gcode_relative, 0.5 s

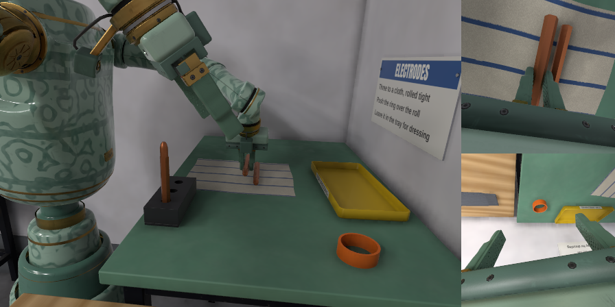R 449 -413 1115, 55 17 -82, -29 96 1, 110. L 530 28 893, 5 34 -94, 99 -13 1, 16. Base. Camera 457 -791 1184, 3 95 -30, 100 -2 3

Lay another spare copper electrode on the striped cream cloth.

T2 G91 G1 X-0.5 Y0.1 Z-21.8 A0.0 B0.0 C0.0 S0.0
